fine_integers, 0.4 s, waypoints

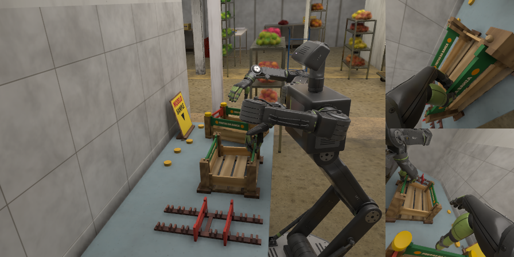R 280 -365 276, 30 28 -91, 67 62 41, 96, tips 15 -12 123, 21 106 124, 4 106 125, -13 107 122, -28 104 102. L 289 -17 140, 13 35 -93, -94 35 0, 4, tips 16 -37 124, 24 -55 126, 7 -55 126, -10 -43 56, -22 -42 51. Base. Camera 618 1231 804, -3 -92 -39, -100 7 -7
27999,-36522,27633,11695,26771,5749,9600,1495,-1205,12306,2111,10566,12424,396,10634,12532,-1253,10670,12162,-2815,10437,10222,28908,-1705,14015,-15993,23100,3153,370,1617,-3652,12444,2393,-5535,12576,686,-5510,12582,-987,-4291,5615,-2188,-4234,5097,0,0,0

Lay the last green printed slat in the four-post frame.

27967,-36503,27637,11698,26778,5746,9600,1492,-1200,12307,2112,10562,12425,393,10631,12533,-1256,10666,12164,-2816,10434,10224,28948,-1714,13414,-15996,23090,3132,0,1941,-5370,11835,2168,-4440,12091,602,-4766,12248,-997,-4314,5612,-2152,-4235,5085,11,22,1
